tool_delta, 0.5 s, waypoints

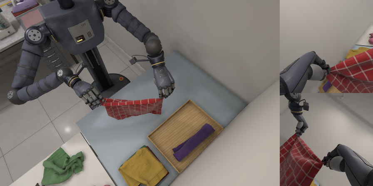R -238 682 337, 58 67 -47, 52 -75 -42, 0, tips 13 50 123, 23 53 126, 1 51 127, -13 47 122, -27 49 109. L 48 681 352, 9 95 -29, -28 30 91, 0, tips 15 -45 124, 22 -49 125, 2 -49 126, -12 -47 122, -28 -49 109. Base. Camera 1835, -7 88 48, 100 8 0

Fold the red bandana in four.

R486481523501499501500t506533480i495475488m504487493l500500500 L506502530500501503501t505468482i496520490m503511494r500499500l500500500 B500500500
